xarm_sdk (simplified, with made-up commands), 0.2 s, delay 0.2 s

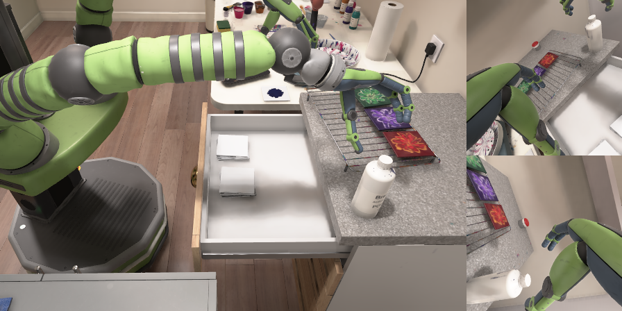R 967 -104 340, 61 -25 -76, 64 72 27, 99, tips 15 -16 143, 23 98 144, 6 98 144. L 715 141 343, 0 0 -100, -100 0 0, 118, tips 15 27 141, 23 -110 144, 6 -110 144. Camera 842 -688 766, -21 69 -69, 95 30 2
right.set_servo_cartesian([967.3, -104.1, 340.3, 160.1, 36.5, 126.3])
right.set_gripper_position(712)
right.move_thumb(15.5, -15.8, 142.8)
right.move_index(23.1, 98.0, 143.8)
right.move_middle(6.1, 98.3, 143.8)
left.set_servo_cartesian([715.0, 141.0, 343.5, 179.9, 0.0, -90.0])
left.set_gripper_position(850)
left.move_thumb(15.1, 27.5, 140.9)
left.move_index(23.2, -110.2, 143.8)
left.move_middle(6.1, -110.3, 143.7)

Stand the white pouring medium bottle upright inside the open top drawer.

right.set_servo_cartesian([969.2, -107.2, 329.6, 160.4, 36.5, 126.5])
right.set_gripper_position(658)
right.move_thumb(14.9, -11.9, 144.4)
right.move_index(23.1, 93.0, 143.8)
right.move_middle(6.1, 93.3, 143.8)
left.set_servo_cartesian([715.0, 140.7, 343.6, 180.0, 0.0, -90.0])
